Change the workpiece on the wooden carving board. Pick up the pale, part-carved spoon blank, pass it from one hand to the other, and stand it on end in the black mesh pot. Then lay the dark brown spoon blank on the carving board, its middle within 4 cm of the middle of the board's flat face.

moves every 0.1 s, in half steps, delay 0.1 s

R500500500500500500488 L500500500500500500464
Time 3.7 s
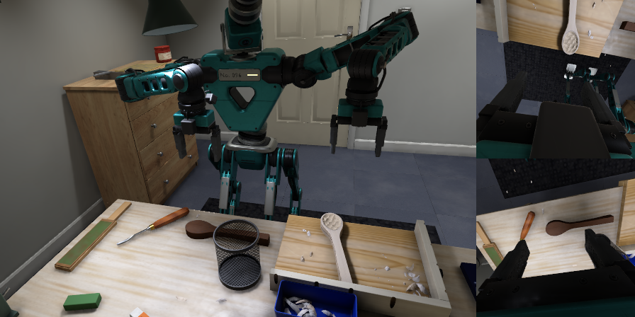C528 R469598438500600500595500470094e415557487 L569594423500600500405500530094e613531482

R502500500500500498500 L504506504
R502498498501502494500 L511514507498498500500
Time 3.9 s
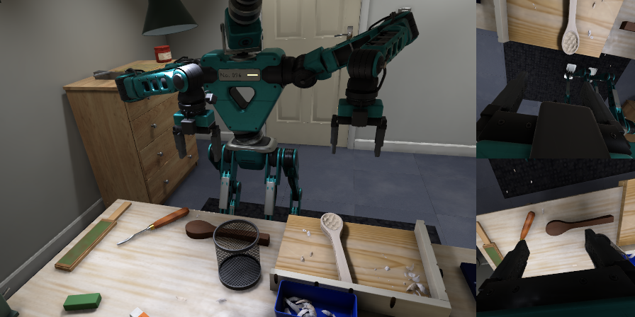C528 R469598438500600500595500470094e415557487 L569594423500600500405500530091e613531482

R504498498501504490500 L524528514496496500500
R508498495500506484500 L535544523494496501500
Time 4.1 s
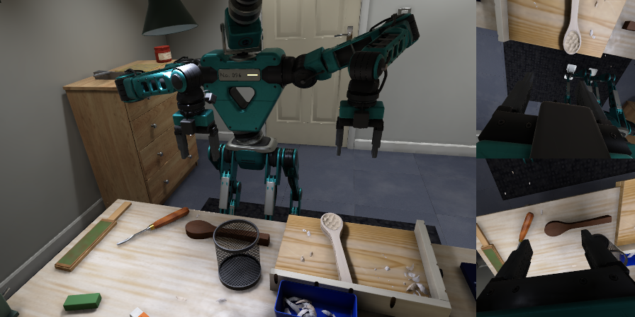C528 R469597438503600501595498469082e415557487 L571596425500600499404500529069e614532483

R510496495502508482500 L539556524494496503500
R510494495502508482500 L539558522494496503500
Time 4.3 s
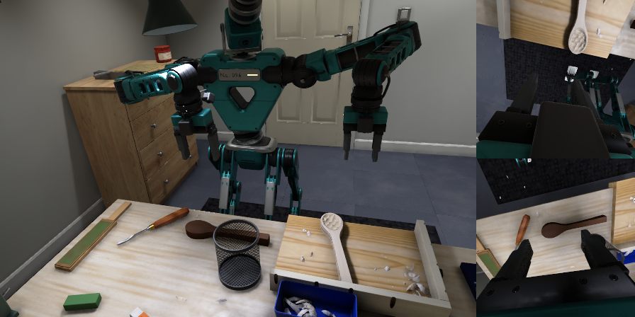C528 R470597438509600501594491466082e414558488 L575601427499600496404500528058e618537486

R510496495502508482500 L539558522494494501500
R509496493502508480500 L530562517494496501500e525658528
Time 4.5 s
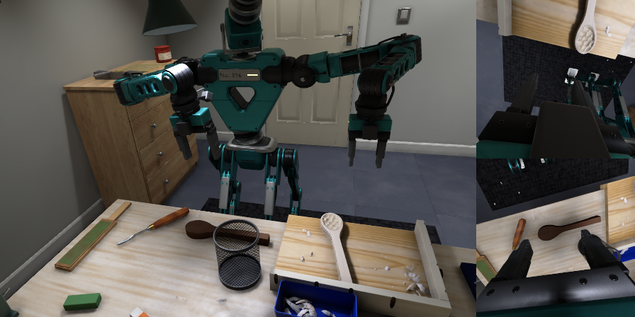C528 R471596437516599501592485463082e413559488 L579608430498600494403500526058e623547490

R509496493502508478500 L523568510494496501500e504662524
R509496493501508476500 L520572502494494501500
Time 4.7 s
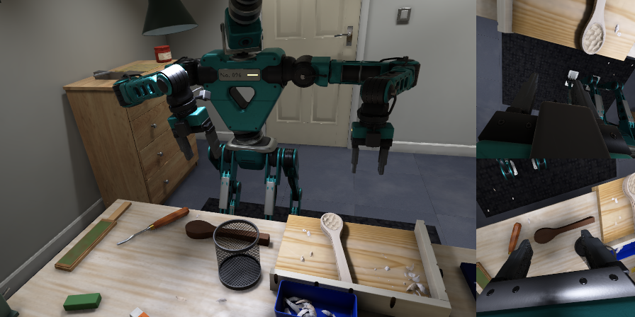C528 R472596437522598501590480461082e412561489 L581613431498600492403500525058e627564494

R509494493501508476500 L505570485492492501500
R511492493501508476500 L489562469492492501500e493506487
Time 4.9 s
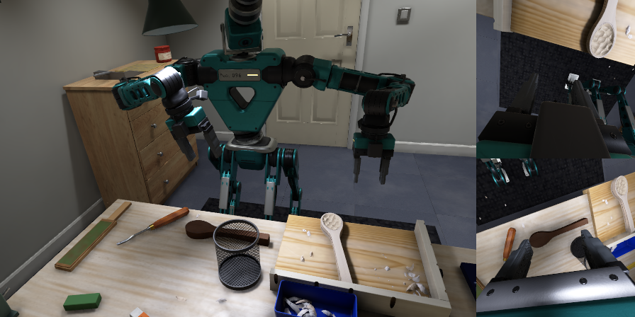C528 R473595436533594501586470457082e410563490 L584623431497599489403500522058e626578497

R509494493502508478500 L478540460494494499500e483524472
R508496495502506484500 L470522459494496501500e470552465
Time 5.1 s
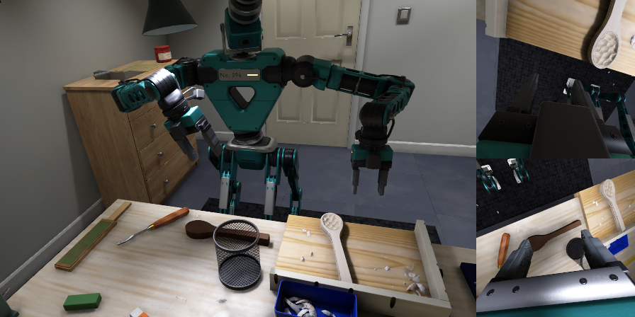C528 R474595435540592501582465455082e409565491 L582628428498599487402500520058e625579496

R506496495501506486500 L464516460494496503500
R507494493500508482500 L457514452494496501500
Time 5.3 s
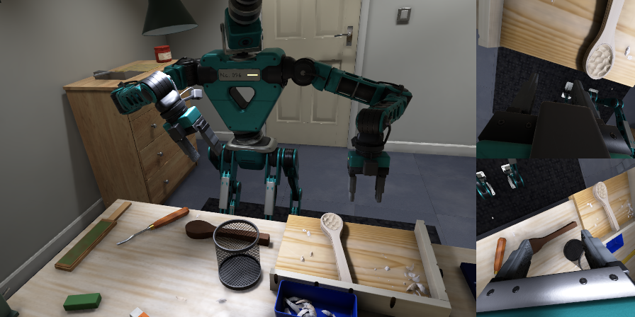C528 R475594434547588500578459453082e408567491 L578631422498599484402500518058e622585492

R509492493501508476500 L441510438492494501500
R511492491503510474500 L430510425490494503500
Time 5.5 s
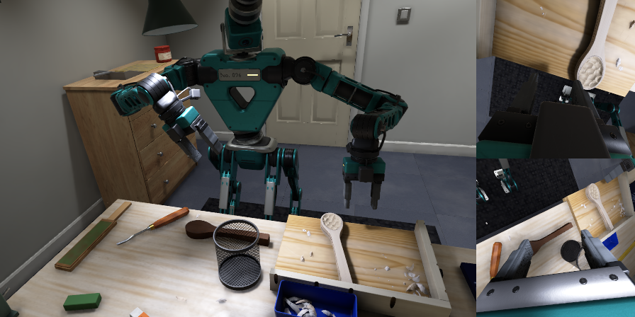C528 R476593434554584499573453450082e407569492 L573633417498598482401501516058e618591487

R511492491503510474500 L428510423490494503500
R511490491501510474500 L434514430492494501500
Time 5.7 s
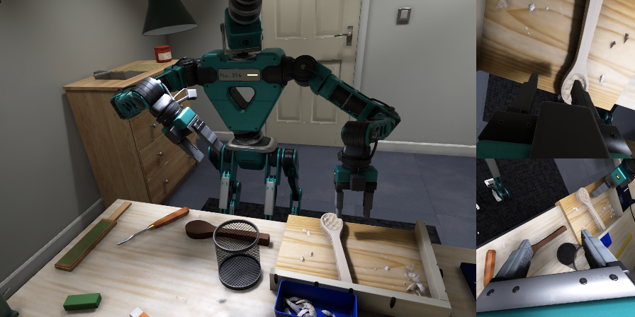C528 R477593433560580498568448447082e406571493 L567634410497598480401500514058e610597480

R509492493501508476500 L445520439494496501500
R508494495502506482500 L461522454496498500500
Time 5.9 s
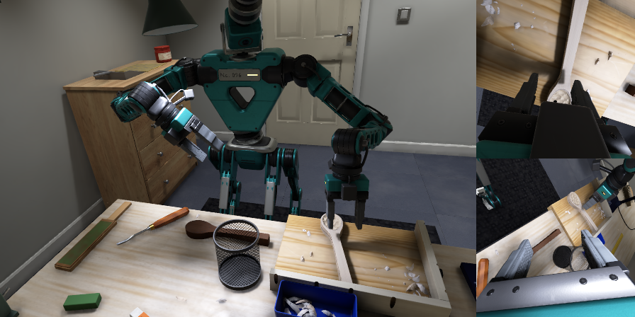C528 R478591432569572496558441444082e405574494 L558636401497597477401500512058e601600474

R504496496501504488500 L479520472
R502498498 L491514487
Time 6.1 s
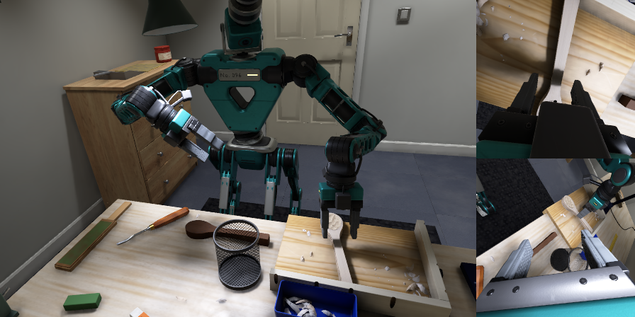C528 R479591431573568495553438442082e405577495 L554638396498597476401500511058e595602470

R502498500500500498500 L497504494
hold
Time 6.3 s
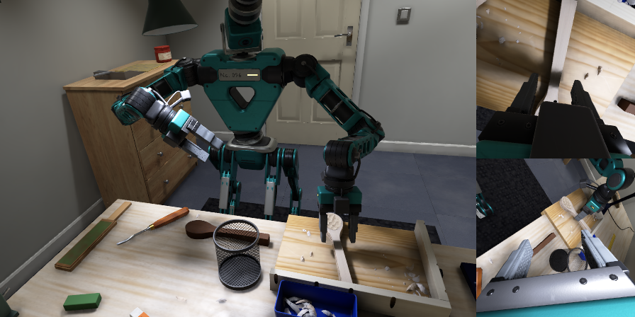C528 R479591431574567494552437442082e404577495 L553639395498597475401501511058e594602469

R500500500
hold
hold
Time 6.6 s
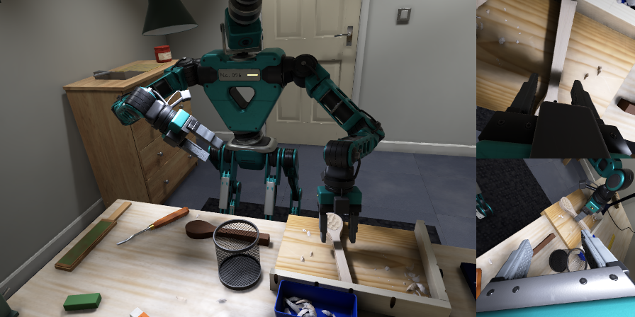C528 R479590431575566494552437442082e405577495 L553639395498597475401500511058e594602469

L500504498
L500510498498498500500
L500516496
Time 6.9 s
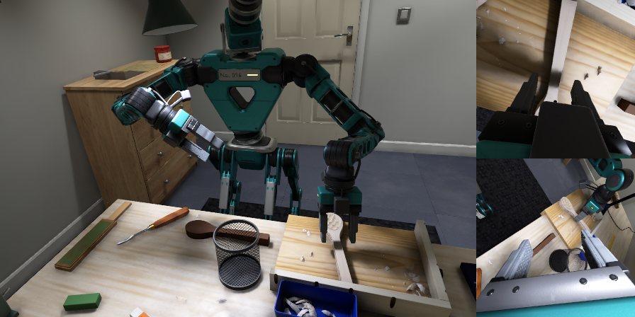C528 R479590431575566495552437442082e405577495 L553639395498597475401500511058e594603469

L499522494
L499524494
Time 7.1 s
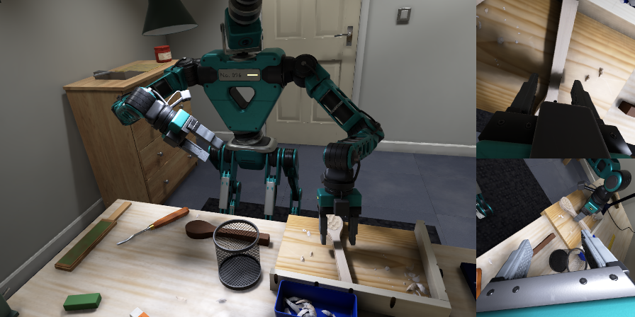C528 R479591431575566495552437442082e405577495 L553641394498597474401500510058e593603469

L502524496500500502460
L502518496500500502460
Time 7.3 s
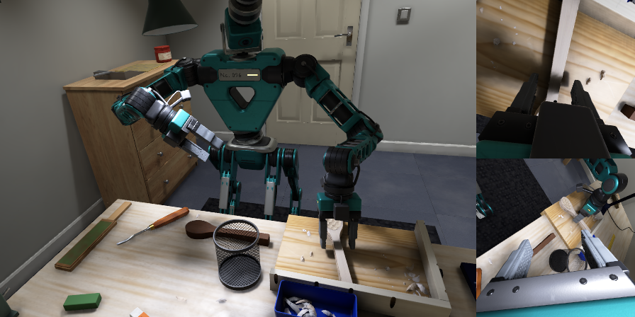C528 R479591431575566495552437442082e405577495 L553644394498597474401500510058e593604469

L500510496500500500460
L498504498500500500460
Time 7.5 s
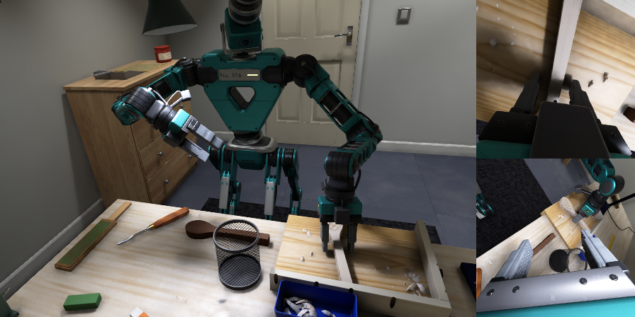C528 R479590431575566495552437442082e405577495 L553645393497597475401499510052e592605470

L500502500500500500462
L500500500
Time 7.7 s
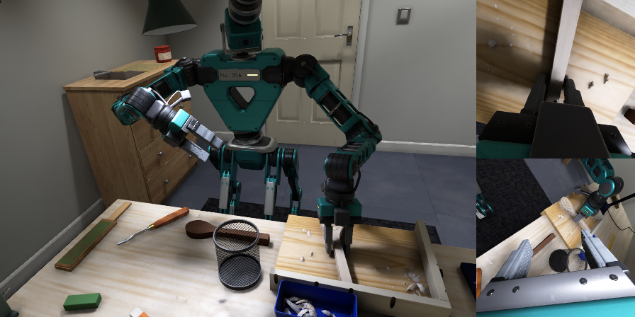C528 R479591431575566495552437442082e405577495 L553646393497597475401500510029e592605470

hold
hold
